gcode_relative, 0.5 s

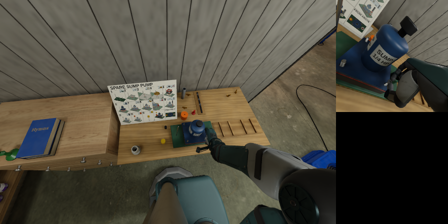R 213 392 932, 7 1 -100, 31 95 3, 3, tips 17 33 107, 18 58 108, 6 45 63. Base. Head 83 62. Camera -52 237 1635, 6 47 -88, 99 -12 0

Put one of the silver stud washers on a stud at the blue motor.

G91 G1 X0.0 Y0.4 Z-4.0 A0.0 B0.0 C0.0 S0.1
